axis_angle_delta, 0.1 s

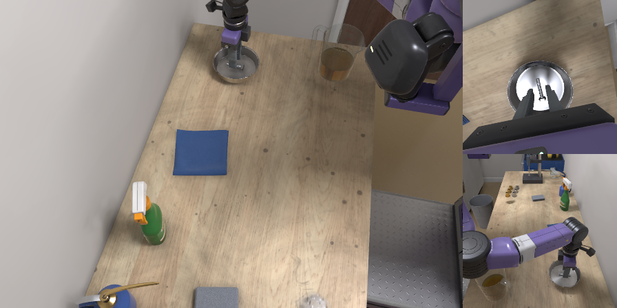R 802 -200 47, 0 0 -100, -12 -99 0, 28. Camera 608 677 950, 12 -50 -86, -98 -22 -1

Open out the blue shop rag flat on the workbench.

position: 0.1 0.7 3.7; rotation: 0.72 0.60 -0.36 0.1
